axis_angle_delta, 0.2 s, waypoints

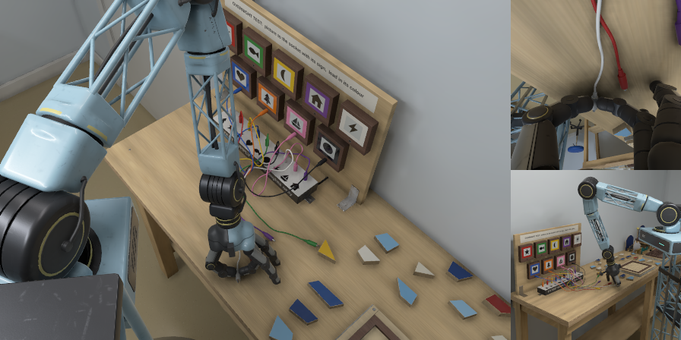R 223 -295 15, -34 -8 -94, -2 -100 9, 4, tips 0 -16 159, 30 99 173, 0 11 162, -30 94 176. Base. Camera -302 -284 1156, 60 -6 -80, -10 -99 0

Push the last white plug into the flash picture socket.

position: 0.0 -0.2 -0.9; rotation: 0.96 0.19 0.19 2.0; gripper: 0.0; thumb: 0.0 2.0 -1.5; index: 0.0 -0.5 0.3; middle: 0.0 -3.2 -2.5; ring: 0.0 0.0 0.0
base: 0.0 0.0 0.0
